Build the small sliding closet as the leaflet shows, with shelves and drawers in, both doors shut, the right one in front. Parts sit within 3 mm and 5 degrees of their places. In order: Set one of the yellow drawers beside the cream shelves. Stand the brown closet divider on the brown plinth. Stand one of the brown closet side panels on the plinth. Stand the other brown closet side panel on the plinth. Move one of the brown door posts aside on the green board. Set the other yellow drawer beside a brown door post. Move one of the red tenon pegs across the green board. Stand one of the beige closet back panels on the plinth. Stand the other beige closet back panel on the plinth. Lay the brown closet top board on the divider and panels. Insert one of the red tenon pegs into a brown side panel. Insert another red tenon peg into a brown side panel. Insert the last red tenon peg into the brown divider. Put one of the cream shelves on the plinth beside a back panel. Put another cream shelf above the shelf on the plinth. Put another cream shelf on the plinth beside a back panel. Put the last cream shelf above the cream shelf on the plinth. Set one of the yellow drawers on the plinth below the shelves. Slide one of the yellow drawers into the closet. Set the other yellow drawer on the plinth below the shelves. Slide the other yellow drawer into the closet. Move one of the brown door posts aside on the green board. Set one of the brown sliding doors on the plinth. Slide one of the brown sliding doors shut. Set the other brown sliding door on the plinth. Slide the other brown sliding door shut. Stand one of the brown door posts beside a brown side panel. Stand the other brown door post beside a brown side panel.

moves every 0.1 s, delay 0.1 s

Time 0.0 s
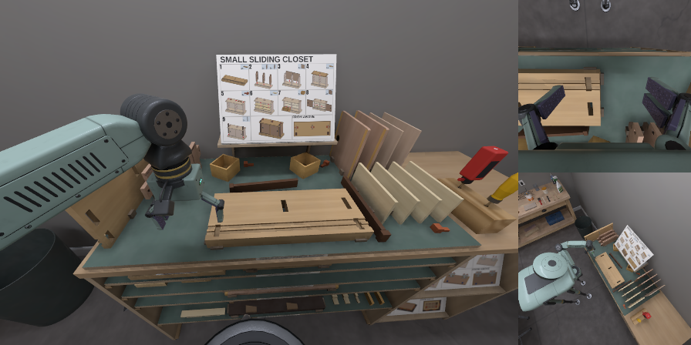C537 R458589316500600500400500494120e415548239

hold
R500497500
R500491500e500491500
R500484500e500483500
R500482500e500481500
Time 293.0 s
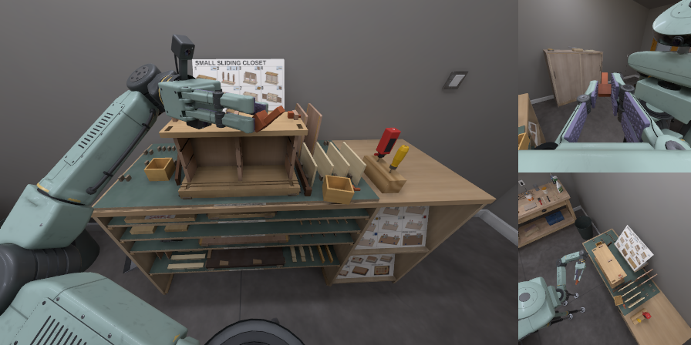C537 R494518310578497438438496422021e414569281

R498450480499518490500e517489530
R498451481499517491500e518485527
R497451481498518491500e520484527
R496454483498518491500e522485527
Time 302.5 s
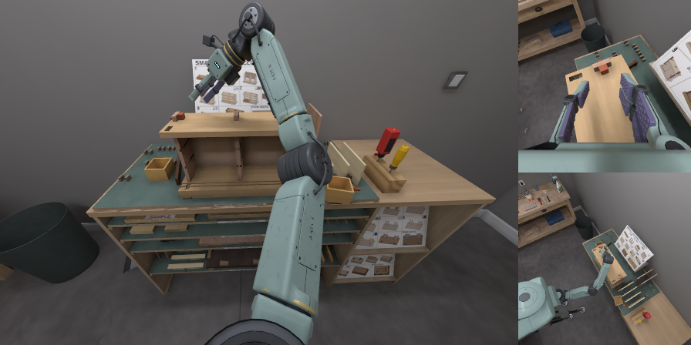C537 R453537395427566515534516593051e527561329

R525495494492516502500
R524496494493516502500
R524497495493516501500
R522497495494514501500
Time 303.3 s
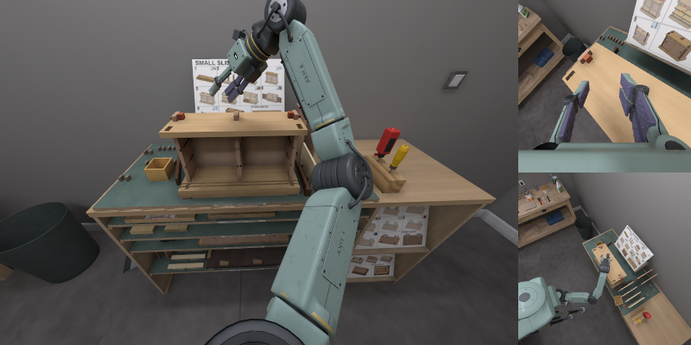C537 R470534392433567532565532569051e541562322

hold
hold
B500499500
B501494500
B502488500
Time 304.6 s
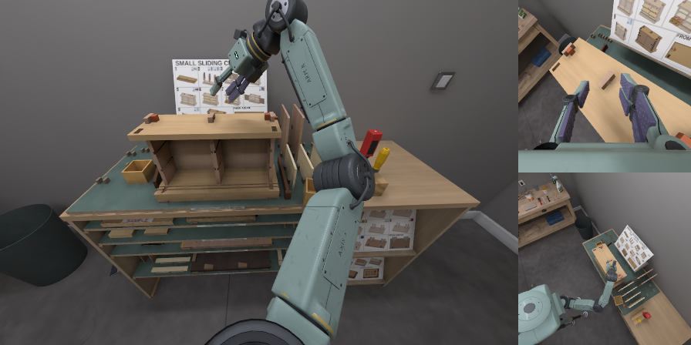C537 R470534391433567532565532569051e544562322

B506459500
B506462500
B506465500
B505469500
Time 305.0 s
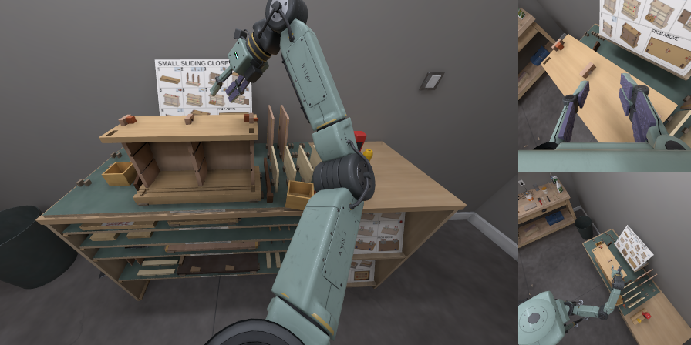C537 R470534391433567532565532569051e541562322

B504475500
B503481500
B502488500
B501494500
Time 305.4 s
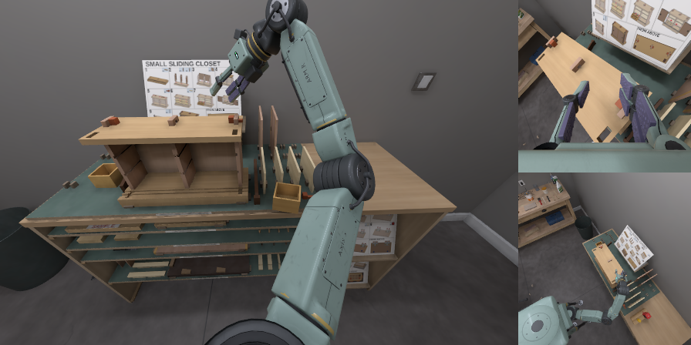C537 R470534391433567532565532569051e542562322

hold
hold
hold
hold
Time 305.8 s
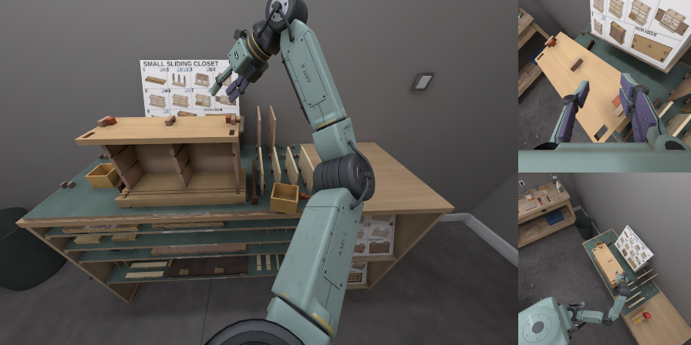C537 R470534391433567532565532569051e541562322

hold
R503501499499502500500
R507503499497505500500
R515506498494510500500
R520509497492513500500
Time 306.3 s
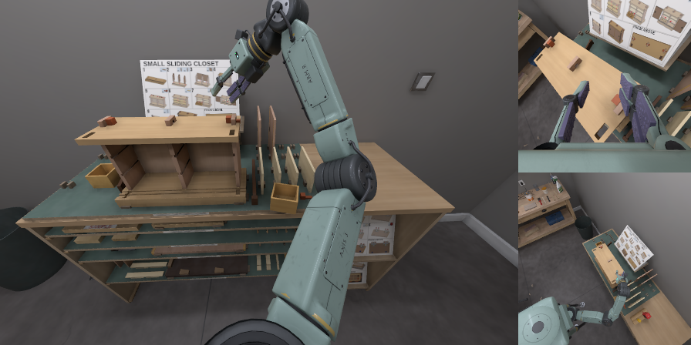C537 R472535391435568533568534565051e544562320

R523510496491515500500
R525510496491517500500
R525510496491517500500
R525511496490517499500
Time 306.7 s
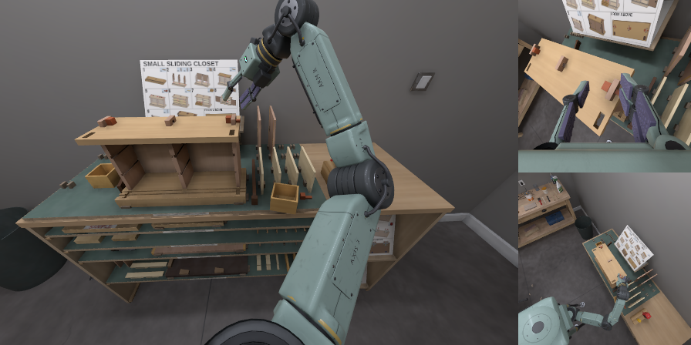C537 R482539389443573539581541543051e551563315

R524511497490516499500
R525511496490517500500
R525514495490517500500
R524517493490516499500
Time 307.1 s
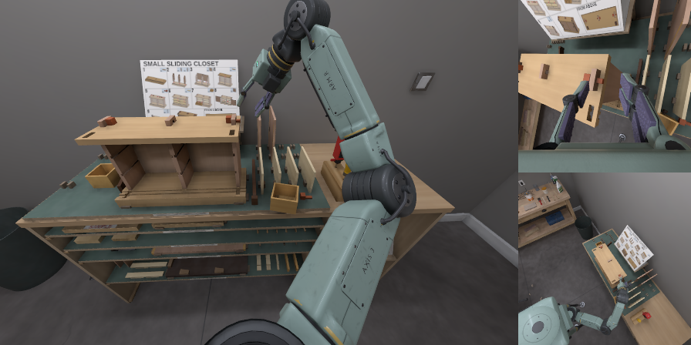C537 R493544388453578541588545515051e556562311

R523522492490516499500e516498483
R523527490490517500500e519500480
R523529489490517500500e518504481
R522530489490517499500
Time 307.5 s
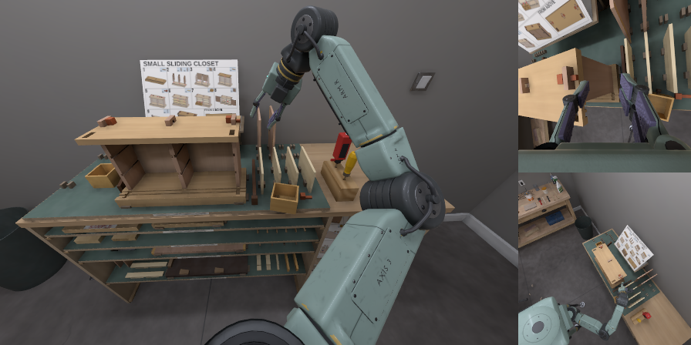C537 R504555384465585539588544483051e564563303

R521527491490516499500
R521524492490516499500e510496485
R521521493490517498500e508487483
R520519494491517498500e506487486
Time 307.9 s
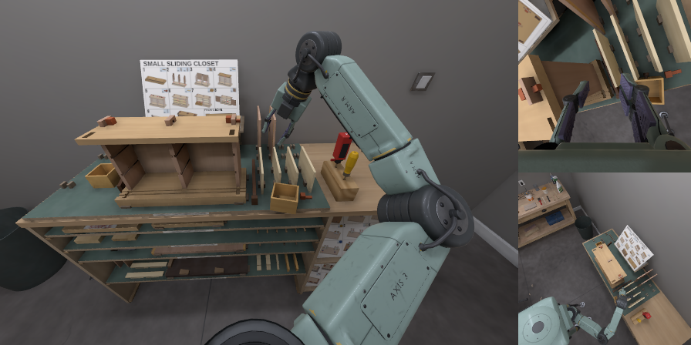C537 R511565381473590535583540460051e568561297

R520519495491517498500
R520519495491517498500
R520519494491517498500
R520519494490517498500
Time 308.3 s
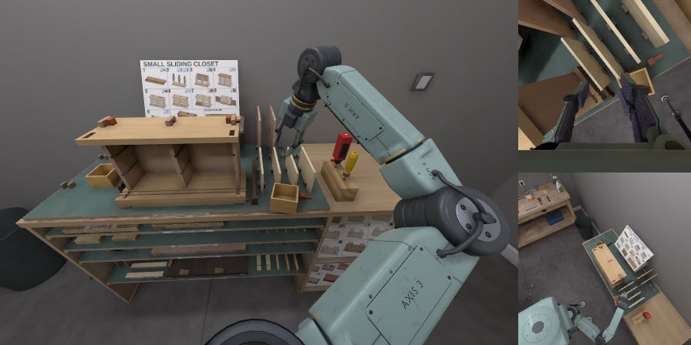C537 R521574378485595527569530433051e570560293

R520519494490517498500
R520518494491517497500
R520518494491517497500
R519518494491517498500e499488494
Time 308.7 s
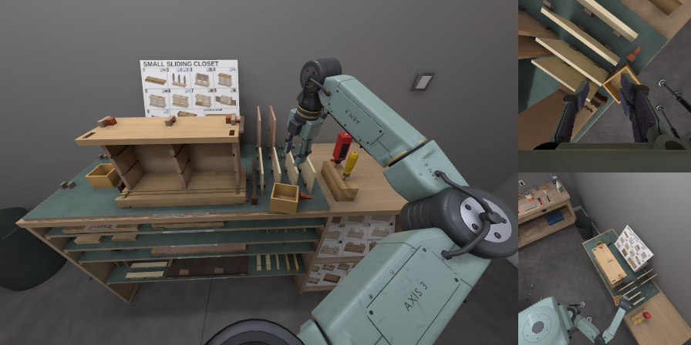C537 R528581376493598518552519417051e570559292

R519519495491517498500e499488493
R519518495492516498500e499494497
R517520495492514498500
R514523496494512499500
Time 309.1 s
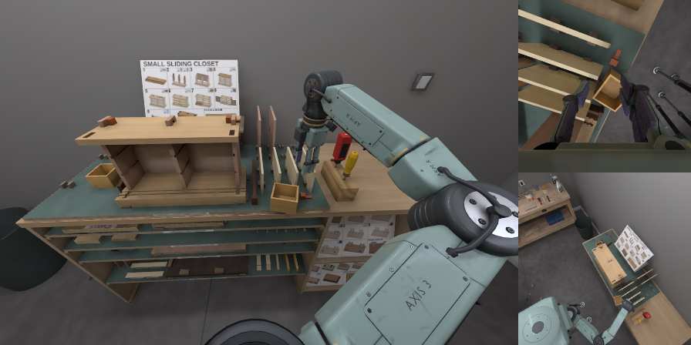C537 R536589374498600506531506405051e570556290

R509526497496508499500
R506528498497505499500
R502529499
R500529500
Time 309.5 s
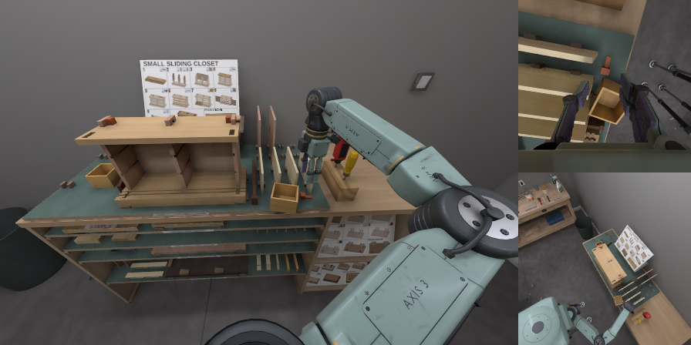C537 R540602372500600500520500402051e572560290

R500522500
R501514500
hold
R500501500
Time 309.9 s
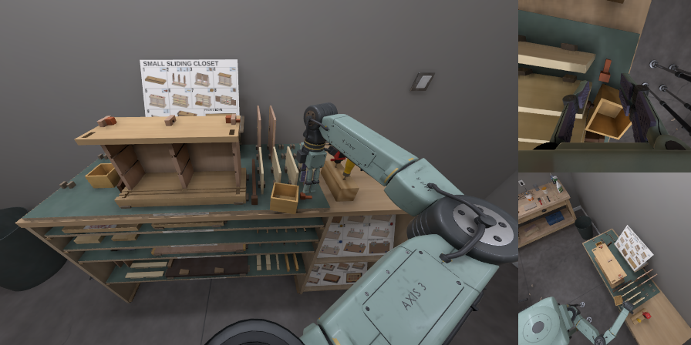C537 R540608372500600500521500402051e573563290

hold
hold
R500500500
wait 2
R499507500
R499516500
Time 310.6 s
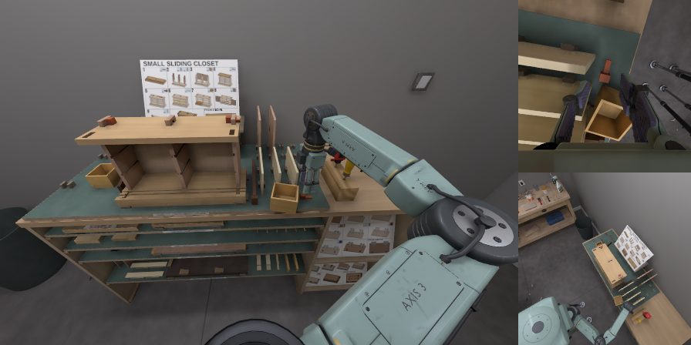C537 R540608372500600500521500402051e573563290

R499523500500501500500
R499525500
R499521500
R500516500
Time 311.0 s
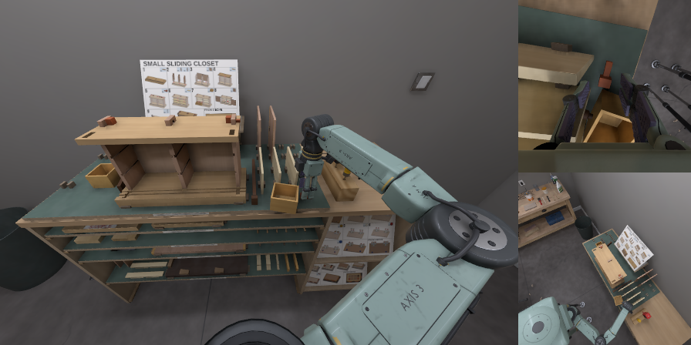C537 R540619372500600500520500402051e574568290

R500511500
R500507500
hold
hold
